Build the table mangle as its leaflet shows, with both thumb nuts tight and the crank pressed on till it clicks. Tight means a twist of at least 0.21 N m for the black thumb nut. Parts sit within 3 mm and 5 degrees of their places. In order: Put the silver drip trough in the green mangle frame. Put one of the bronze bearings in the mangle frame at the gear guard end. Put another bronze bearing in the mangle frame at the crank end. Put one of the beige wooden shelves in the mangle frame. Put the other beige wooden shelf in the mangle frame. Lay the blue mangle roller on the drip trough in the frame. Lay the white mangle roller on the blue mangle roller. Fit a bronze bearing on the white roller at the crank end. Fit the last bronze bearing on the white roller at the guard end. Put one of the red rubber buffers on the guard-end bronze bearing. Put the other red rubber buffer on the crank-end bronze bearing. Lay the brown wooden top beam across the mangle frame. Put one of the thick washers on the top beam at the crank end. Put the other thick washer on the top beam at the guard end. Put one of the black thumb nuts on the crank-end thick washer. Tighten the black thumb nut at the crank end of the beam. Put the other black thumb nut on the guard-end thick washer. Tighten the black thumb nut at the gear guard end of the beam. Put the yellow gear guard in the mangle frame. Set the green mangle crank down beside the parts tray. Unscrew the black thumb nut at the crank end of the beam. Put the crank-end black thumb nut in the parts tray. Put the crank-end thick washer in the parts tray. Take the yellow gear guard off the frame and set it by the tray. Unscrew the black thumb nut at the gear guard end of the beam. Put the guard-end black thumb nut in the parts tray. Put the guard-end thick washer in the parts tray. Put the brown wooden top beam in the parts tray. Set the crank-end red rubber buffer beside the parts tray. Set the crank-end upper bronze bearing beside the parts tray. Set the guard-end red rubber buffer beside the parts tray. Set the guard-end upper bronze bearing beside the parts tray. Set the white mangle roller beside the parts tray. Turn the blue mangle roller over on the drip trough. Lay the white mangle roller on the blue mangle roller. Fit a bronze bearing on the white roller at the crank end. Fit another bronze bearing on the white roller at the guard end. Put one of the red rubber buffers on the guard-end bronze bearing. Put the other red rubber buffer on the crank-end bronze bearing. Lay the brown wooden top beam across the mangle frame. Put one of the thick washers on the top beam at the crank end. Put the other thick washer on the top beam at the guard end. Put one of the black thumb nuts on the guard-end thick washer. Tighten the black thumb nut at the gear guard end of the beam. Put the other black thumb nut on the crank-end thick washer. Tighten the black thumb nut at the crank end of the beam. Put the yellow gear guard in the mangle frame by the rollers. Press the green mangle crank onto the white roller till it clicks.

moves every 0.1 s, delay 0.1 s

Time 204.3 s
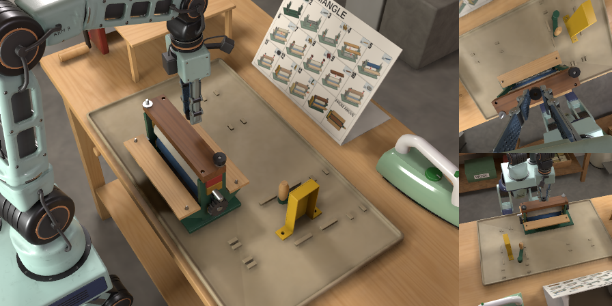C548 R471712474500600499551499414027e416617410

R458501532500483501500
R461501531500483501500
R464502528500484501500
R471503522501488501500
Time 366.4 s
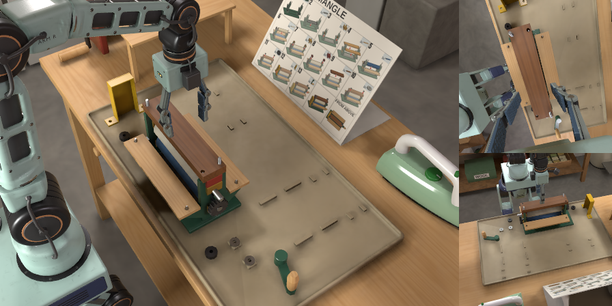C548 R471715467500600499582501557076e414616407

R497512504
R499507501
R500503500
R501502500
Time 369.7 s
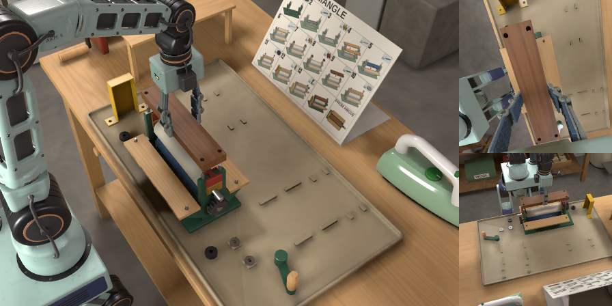C548 R471716468500600499582501557059e415616407

R529487519
R539499526
R542512528
R542519528501500500500
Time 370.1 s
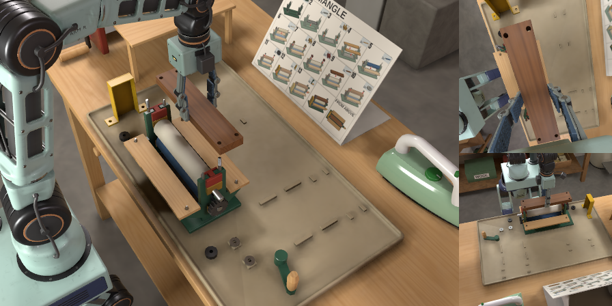C548 R486714479499600498582502557059e430620416

R540523526
R535530523
R528538519
R519546513
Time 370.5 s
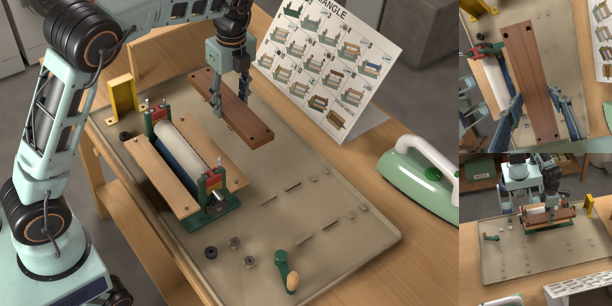C548 R500724488499600498582502557059e447629427

R510550507
R503552502
R500552500
R500550499
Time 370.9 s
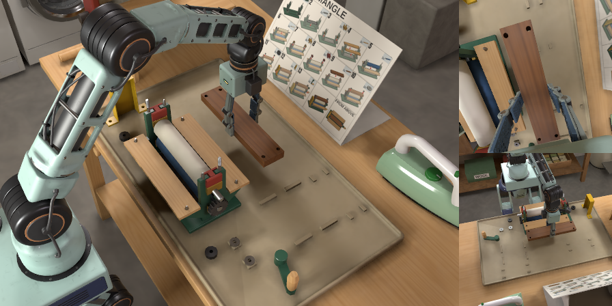C548 R504747491499600499582501557059e455636432

R500546500
R499536500
R499525500
R499515499
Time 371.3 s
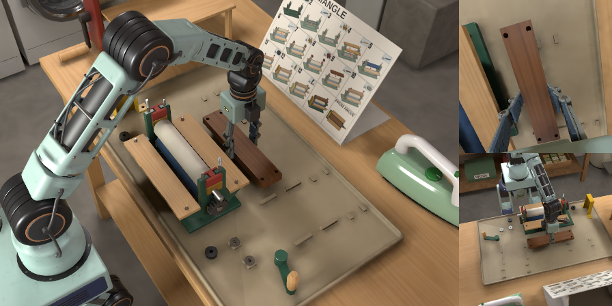C548 R504765491499600499582501557059e460642436

R500509499
R500504500
R500502500
hold
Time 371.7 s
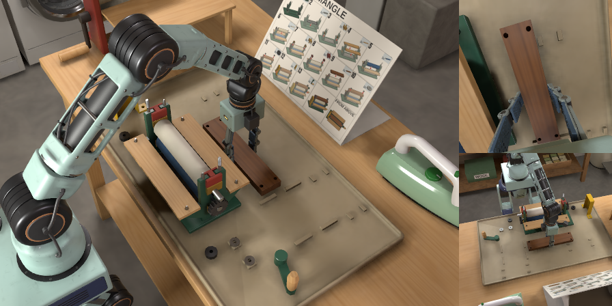C548 R504769490499600499582501557059e461644437

hold
R500500500500500500515
hold
hold
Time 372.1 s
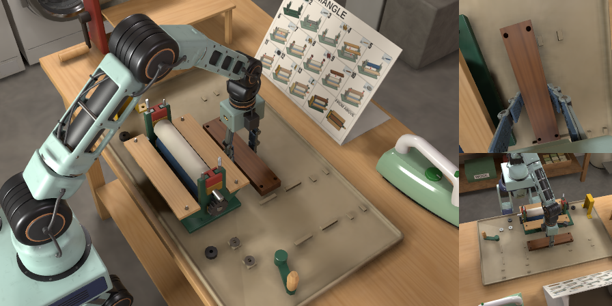C548 R504769490500600499582501557065e461644437

hold
R500498500
R500490500
R500480500500501500500
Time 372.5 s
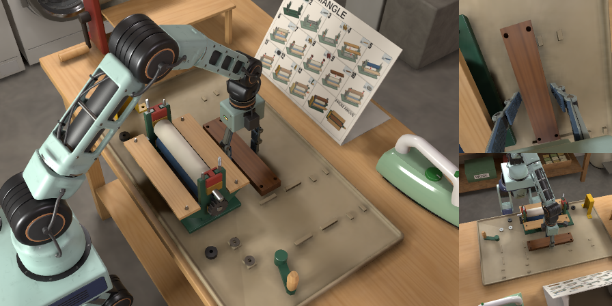C548 R504767490500600499582501557074e461643437

R499471500500507500500
R499464500500514500464
R500460499500518500500
R499460498500518501500
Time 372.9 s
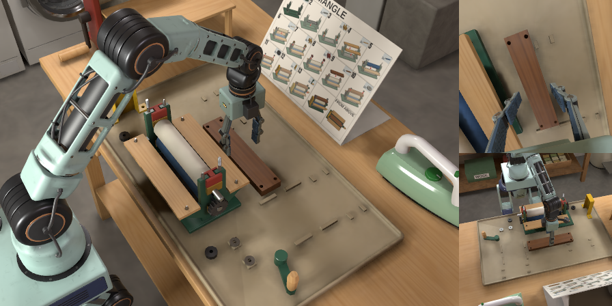C548 R504753490500600499591500541065e455637434

R498460495500518501500
R497461491500518500500
R495462486500519500500
R492465481500519500500
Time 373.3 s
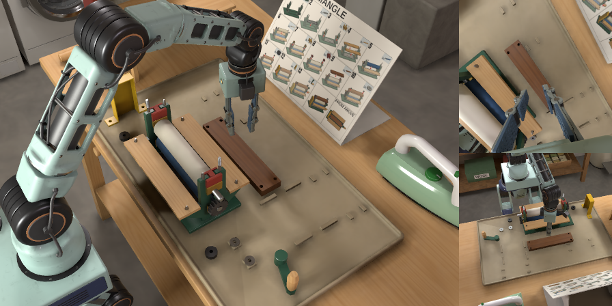C548 R503735487500600500599500515038e447630428

R491468476500519501500
R490471473500518501500
R490475471499518501500
R489477469499518500500
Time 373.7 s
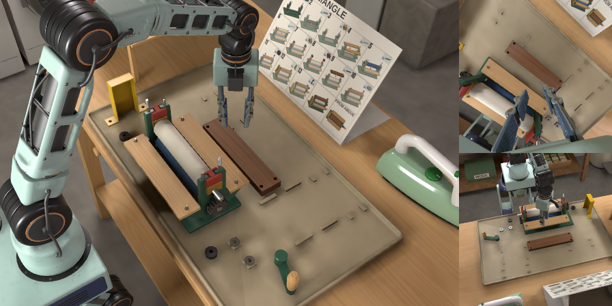C548 R499723475500600500599500487038e437623420

R488477468500518500500
R488477468500518501500
R489477468499518501500
R489477468499518501500
